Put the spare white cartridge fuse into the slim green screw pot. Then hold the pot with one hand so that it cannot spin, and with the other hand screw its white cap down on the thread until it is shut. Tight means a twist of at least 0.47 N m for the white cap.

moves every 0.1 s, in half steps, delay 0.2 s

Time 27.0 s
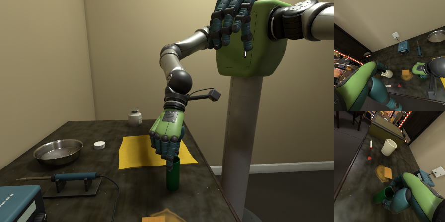C516 R505565355500600500467500406016t515526624i515570625m507544565r490541558l479540553e504495461 L532494345501600500581500559096t515509624i521398625m504397625r488397622l472398604e623488339

R481398556 L484516513512502505500t500496500i500502500m500501500r500502500
R475414578502500499500 L470534528522506511500t500486501i500508501m500503500r500501500
R466442599r500501499l500501499e432466592 L453552542537508516500t500497500i500501500m500501500
R461474611e439478605 L440564552546510520500t500502500i500500499l501502501
R459490619e450490615 L434572558549510523500i500498499
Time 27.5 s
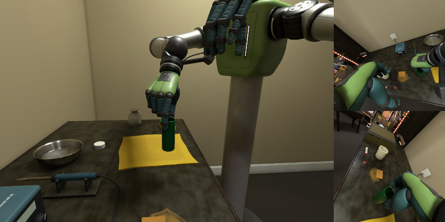C516 R501540367500600499467499406017t515526624i515570625m507545563r490542557l478541551e490486474 L528498348497600509582498557075t515497625i521408626m504407625r488407622l472406607e623490340

R460492621e459492616 L433574560552510524500
R459492624e468490623 L431578561555512524500l500499500
R458492622e477488623 L431578561553512525500
R460492621e487488624 L431578561553510525500
R460492621e497486625 L429580562553510525500
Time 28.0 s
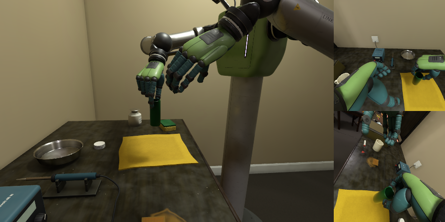C516 R490535398500600499467499406017t515526624i515570625m507545563r490542556l478542551e477482505 L510516365481582554589491545076t515499625i521408625m504408625r488407622l473407608e620508347

R462494613e505486616 L430578564550510525500
R465494602e513486605 L433576569549510523500
R472494582e514486584 L441564583545508519500
R480496559 L450550599539508517500
R491498530 L463534610531506515500
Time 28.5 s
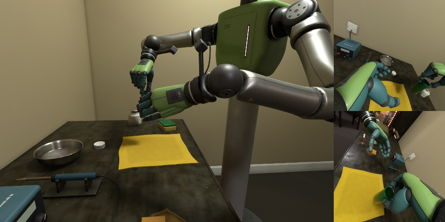C516 R478533431500600500467500406017t515526624i515570625m507545563r490542556l478542551e478478542 L489537387474537589595494530076t515499625i521408625m504408625r488407622l472406608e606534370

R498500508 L471524612526504513500
L474520610524504510500
L476518605521506509500
L483514580516504507500
L488508552512502505500
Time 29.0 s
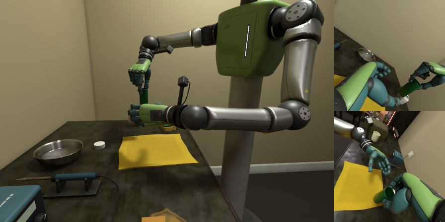C516 R476533437500600500467500406017t515526624i515570625m507545563r490542556l478542551e479477545 L480544417477508597597498524076t515499625i521408625m504408625r488407622l472406608e597545393

L495506528
L498500508503500501500
hold
L500500500
hold
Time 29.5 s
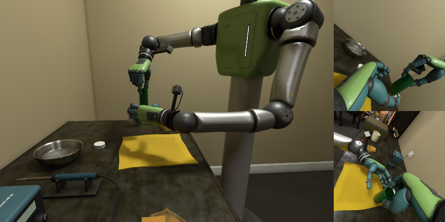C516 R476533437500600500467500406017t515526624i515570625m507545563r490542556l478542551e479477545 L478545427478500598598500522076t515499625i521408625m504408625r488407622l472406608e595547399

hold
R505502476501500502500 Lt500498500i500504500m500503500r500503500l500502501
R511502450500500504500 Lt500492500i500510500m500508500r500508500l500508502
R518502433501500506500 Lt500489500i500513500m500512500r500512500l500511501
R517502431 Lt500489500i500506500m500511500r500511500l500506501
R517502431500500504500 Lt500497500i500505500m500505500r500505500l500504500
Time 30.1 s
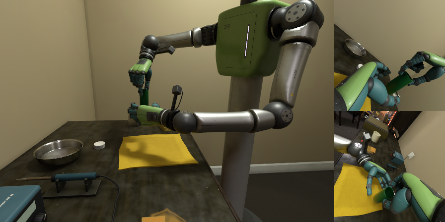C516 R478533430498600500467500406017t515526624i515570625m507545563r490542556l478542551e477478540 L478545427478500598598500522066t515494625i521415625m504413625r488412622l473412609e595547399

R517500431e494500428 Lt500497500m500503500r500503500l500502500
R513500445 Lt500499500i500502500m500501500l500503500
R508500461 Lt500489499i500505500m500504499
R504500479 Lt500500499i500500501m500501500
Lt499500500i500499500m500499500
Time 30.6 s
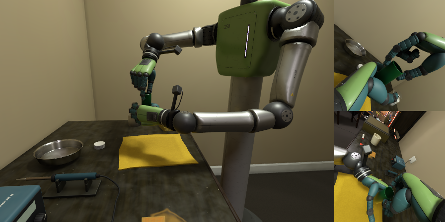C516 R482533413496600501467499406017t515526624i515570625m507545563r490542556l478542551e475479521 L478545427478500598598500522050t515486625i521421625m504422625r488421622l473419609e595547399

Lt500503500i500498500
Lm500499500
Lt500498500i500507500m500507500r500507500l500506500
Li501507501m499507502r498507502l499513501
L500500500i501514497m500514495r499514497l499513500
Li501514497m501514495r500514496l500513499
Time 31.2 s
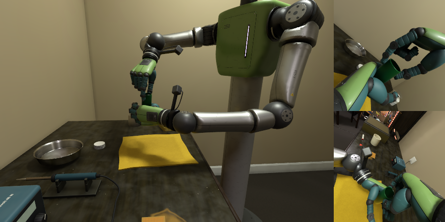C516 R482533411496600501467499406017t515526624i515570625m507545563r490542556l478542551e475480519 L478545427478500598598500522047t515484624i521423625m504423625r488423622l472420610e595547399

Li501514496m501513495r501514496l502512498
Li500513495m501512494r501513495l503512497
Li499513494m500512493r501512494l504511497
Li498512493m500512492r502512493l504511496
Li498512493m500511492r502511493l504510495
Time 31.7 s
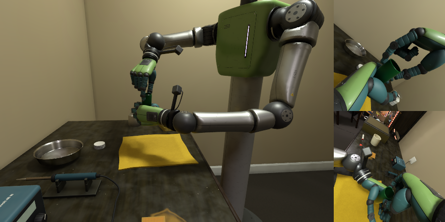C516 R482533411496600501467499406017t515526624i515570625m507545563r490542556l478542551e475480519 L478545427478500598598500522025t515483624i523444621m505443620r487443618l473442608e595547399

Li498511492m500510491r502511492l504510495
Li499511492m500509491r501510492l504509494
Li499509492m500509490r501509491l503509493
Li499506493m501508490r501509491l504509493
Li500501496m501504493r500503494l502501497
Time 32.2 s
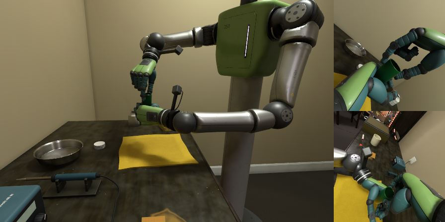C516 R482533411496600501467499406017t515526624i515570625m507545563r490542556l478542551e475480519 L478545427478500598598500522006t515483624i520463609m505461606r490461606l479458601e595547399

Li500501496m500506489r501507490l504505493
Li500502495m500506489r501507490l504506492
Li500502495m500505490r501506490l504506492
Li500502495m500501493r501505490l504504493
Lt499500500i500501496m500499495r500503492l504502494
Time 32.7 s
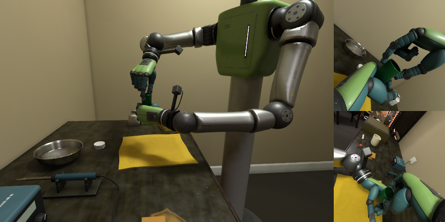C516 R482533411496600501467499406017t515526624i515570625m507545563r490542556l478542551e475480519 L478545427478500598598500522000t515483624i519469600m505471590r491472592l481469590e595547399

Lt496497499i500501496m500499496r500503491l503501495
Li500500496m500499496r500502491l503500496
Li500500496m500499496r499502492l503499496
Li500500496m500498496r499501493l503499496
Li500500496m500498496r499499495l503499496
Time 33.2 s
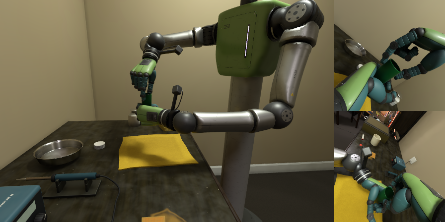C516 R482533411496600501467499406017t515526624i515570625m507545563r490542556l478542551e475480519 L478545427478500598598500522000t512481624i519471593m505472581r492477579l482474580e595547399

Li500500496m500498496r499497498l503499496
hold
Li500499497m500498497r500496499l502497499
Li500499496m500498496r500497498l502499496
Li500499496r500497498
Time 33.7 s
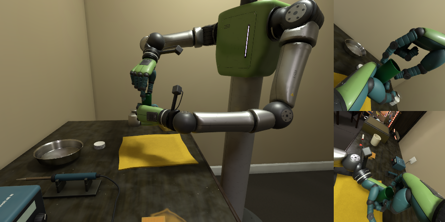C516 R482533411496600501467499406017t515526624i515570625m507545563r490542556l478542551e475480519 L478545427478500598598500522000t511480623i519471587m505469576r492475573l482473575e595547399

Li500499496r499498497l502500495
Li500499496r499498496l502499495
Lt500499500i500499496r498499496
Li500499496l502499496
hold
hold
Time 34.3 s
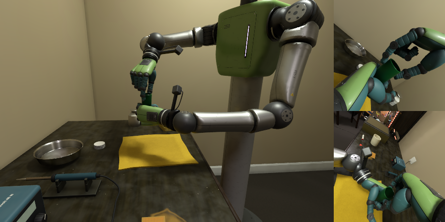C516 R482533411496600500467499406017t515526624i515570625m507545563r490542556l478542551e475480519 L478545427478500598598500522000t511480623i519469579m505468574r491472570l481472569e595547399

hold
Rt502517495i502484496r500501500
Rt501506499i501496500m500497510
Rt500488503i502515503m498506540r500499502l500499501
Rt500471501i505525501m499540559r500498506l501498503
Rt499469499i507530498m499556550r500498508l501497505
Rt500477497m500554524r500499507l500500506
Rt500486497i504510498m501537509r500499505l500499505 Ll502498497
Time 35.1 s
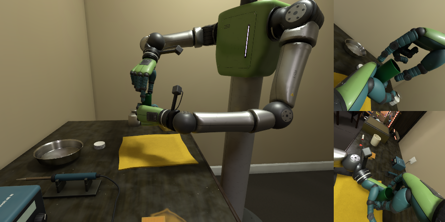C516 R482533411496600500467499406037t515514627i517583628m505548602r490542558l478541552e475480519 L478546427478500598598499522000t511480623i519468577m505468574r491472570l481471567e595547399

Ri502504499m501521499r500500502 Lt498499500
Ri501503499m501508499r500500501l501499502 Lt496499499l502498497
Lt495498499l501498496
Lt496498499
R500494500t500505501i500491501m500494500 Lt497498499l501498496
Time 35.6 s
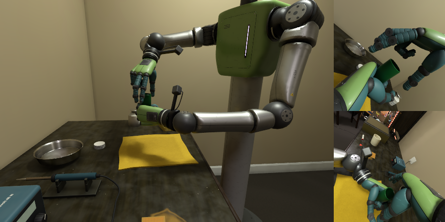C516 R482533411496600501467499406096t515488623i524604625m506606625r490540566l478539558e475480519 L478545427478499598598500522000t509479623i519468577m505468574r490472570l481470565e595547399

R500484500t500511501i500485501m500488500
R500470500t500513501i500485501m500488500
R500454500t500513500i500489500m500488500
R487454501t500511500i500495500m500489500
R463474503501498497500t500506500i500497500m500495500
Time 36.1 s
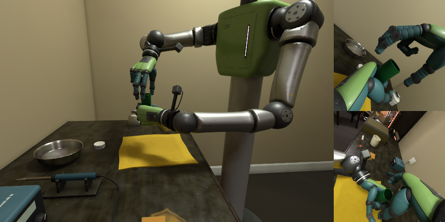C516 R482530411496600500467499406081t515498624i524591625m506596625r490540566l479539559e475478519 L478545427478500598598500522000t505477622i519468577m505468574r490472570l480468561e595547399

R434502505501494497500t500502500m500499500
R413526507499492498500t500506500i500496500m500499500
R407548510499492498500t500501500i500499500m500498500e501514511
R414566509499492498500t500505500i500498500m500497500
R417578507499492498500t500498500i500501500
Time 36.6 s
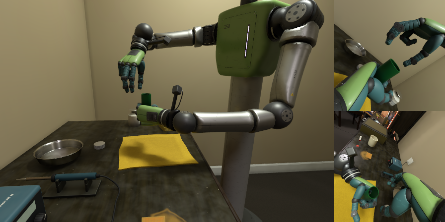C516 R470526412497600501470500404063t515508624i524585625m506588625r490540566l479539559e475476521 L478545427478500598598500522000t505476622i519468577m505468574r490472570l480468561e595547399

R419582506500492500500i500501500
R419584506500492500500
R422588507499492498500
R433590507499494498500
R452590504500494500500
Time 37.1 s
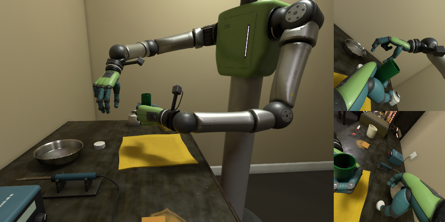C516 R447547414499600500478500402061t515509624i524585625m506585625r490540566l479539559e477486518 L478545427478500598598500522000t505476622i519468577m505468574r490472570l480468561e595547399

R471580502
R483564503
R489540501
hold
hold
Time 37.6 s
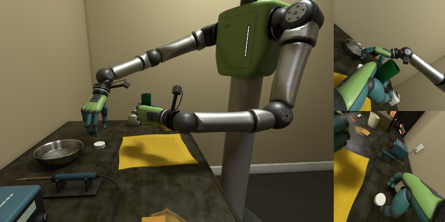C516 R435569415501600500482500402061t515509624i524585625m506585625r490540566l479539559e482498507 L478545427478500598598500522000t505476622i519468577m505468574r490472570l480468561e595547399

hold
R500500500
hold
hold
R498516501t500505500i500495500m500495500
R495534503t500509500i500496500m500496500r500500499e507512484
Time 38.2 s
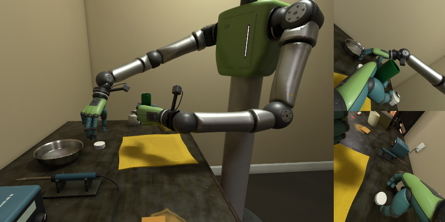C516 R435571415500600500482500402061t515509624i524585625m506585625r490540566l479539559e482499506 L478545427478500598598500522000t505476622i519468577m505468574r490472570l480468561e595547399

R495548503t500502500i500499500m500498500r500500501e512518480
R497548504t500505500i500497500m500497500r500499500
R499540503t500499500i500499500m500499500r500500501
R500528500
R500514500
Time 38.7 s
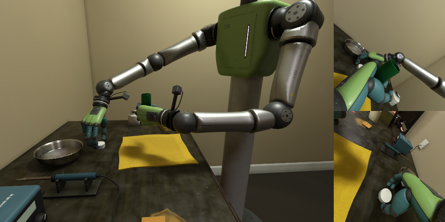C516 R434581416500600500482500402051t515515624i524580625m506580625r490540566l479539559e485503502 L478545427478500598598500522000t505476622i519468577m505468574r490472570l480468561e595547399

R500504500
hold
hold
Rt500505500i500495500m500495500
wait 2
Rt500505500i500495500m500495500
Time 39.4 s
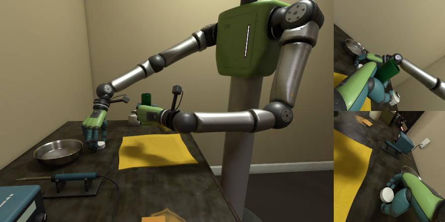C516 R434583415500600500482500402049t515514624i524578625m506578625r490540567l479539559e486505500 L478545427478500598598500522000t505476622i519468577m505468574r490472570l480468561e595547399

Ri500495500m500495500
Rt500505500i500495500m500495500
Rt500505500i500494500m500495500
Rt500505500i500494500m500495500
Rt500501500i500494500m501500500
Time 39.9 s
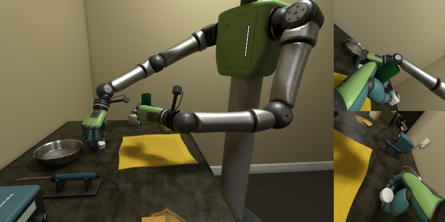C516 R434583415500600500482500402040t515517625i524572626m506571625r490540567l479539559e486505500 L478545427478500598598500522000t505476622i519468577m505468574r490472570l480468561e595547399

Rt500509499i499496499m500497499r500500499
Rt502523494i498491497m500491496r500500497l500501498
Rt503536489i498485495m499485494l501500497
Rt504538488i498483495m499484494r500500497l501500497
Ri498481495m500483493r500500497l501500497
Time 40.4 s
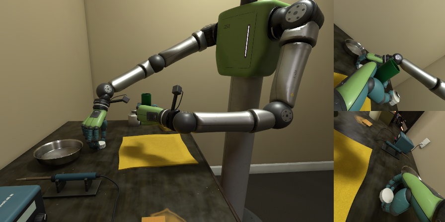C516 R434583416500600500482500402036t515519624i524570625m506569625r490540565l479539558e486505500 L478545427478500598598500522000t505476622i519468577m505468574r490472570l480468561e595547399

Rt503536488r500500497
Rr500500497l500500498
R501504502500498500500r500500497l500500498
hold
Rr500501497l500501498
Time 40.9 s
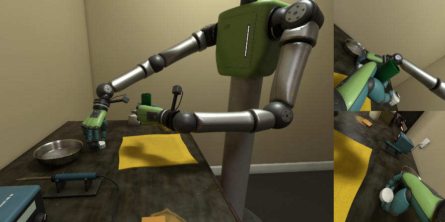C516 R434583415500600500482500402034t515520624i524569625m507568625r490540560l479539554e486505500 L478545427478500598598500522000t505476622i519468577m505468574r490472570l480468561e595547399

hold
R500490500
R503462501r499501499l500501499
R506426499500490500500
R516402500500476500500e472452536
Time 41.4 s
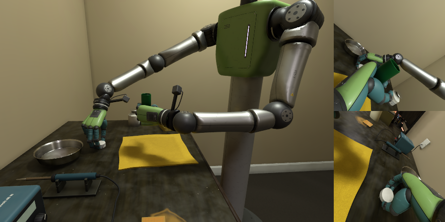C516 R434580415500600500482500402034t515520624i525569626m507568625r490541557l479540552e485503502 L478545427478500598598500522000t505476622i519468577m505468574r490472570l480468561e595547399

R524388498500466500500i497482494r500501499l500501500
R530380500500456500500
R531388499502446499500
R531410499502440499500
R532426496501436497500
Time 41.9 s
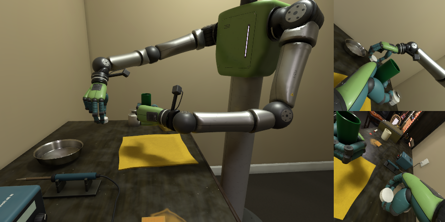C516 R440553415499600500512500401034t515520624i525569625m507568625r490542556l478542551e479493509 L478545427478500598598500522000t505476622i519468577m505468574r490472570l480468561e595547399

R531434499501436497500
R530434497500434500500e502458446
R531436499500434500500e505454440
R531438499502436499500
R533438498502436499500t505536487r500501499
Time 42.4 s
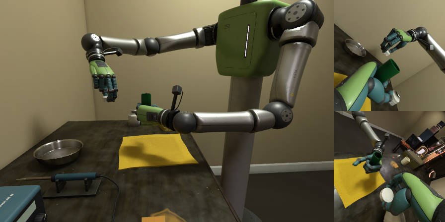C516 R448534415499600499565500424034t515520624i525569625m507568625r490542556l478542551e479484500 L478545427478500598598500522000t505476622i519468577m505468574r490472570l480468561e595547399

R532448496502436499500
R535458497502434499500
R539474497502434499500
R542490497502434499500
R543500499503436501500
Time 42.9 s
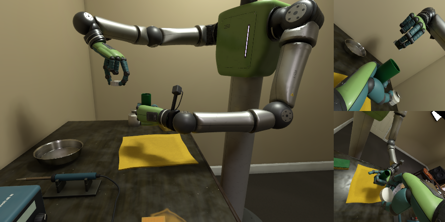C516 R456520415500600499597500475034t516520624i525570625m507568625r490543556l478542551e483474483 L478545427478500598598500522000t505476622i519468577m505468574r490472570l480468561e595547399

R545502498503436501500e519484469
R542502497500436500500e514466476
R542500497500436500500e513460479
R543502499502436499500e513462482
R543504499502436499500e512468484
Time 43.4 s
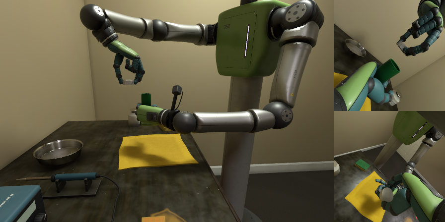C516 R468519414499600499594501535034t516520624i525570625m507568625r490543556l478542551e489468472 L478545427478500598598500522000t505476622i519468577m505468574r490472570l480468561e595547399

R537508497500440500500e509476488
R533512498500440500500t502536488i497481494e509484491
R527514499502450499500
R521510500502462499500
R512506500500478500500
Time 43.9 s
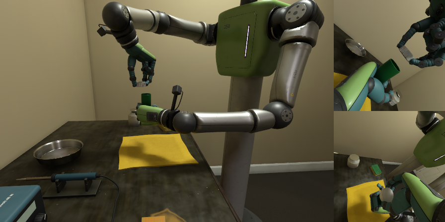C516 R478521414500600500559500580034t516520624i525569625m507568625r490543556l478542551e492461469 L478545427478500598598500522000t505476622i519468577m505468574r490472570l480468561e595547399

R504502500
R500500500500498500500
hold
hold
hold
